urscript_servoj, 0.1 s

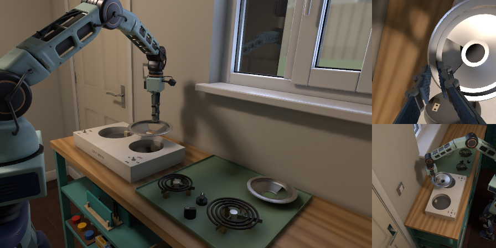R joints -23 49 15 68 -13 64 78, 556 326 159, 0 0 -100, -62 -78 1, 15. Torso joints 437. Base. Camera 118 -687 470, 49 82 -30, 87 -50 4
servoj([-0.4062, 0.8603, 0.2700, 1.1922, -0.2281, 1.1227, 1.3548])
rq_move(227)
set_torso([0.437])
set_base([0.000, 0.000, 0.0000])

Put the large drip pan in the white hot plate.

servoj([-0.5336, 0.8854, 0.2263, 1.1356, -0.1924, 1.1456, 1.6027])
rq_move(255)
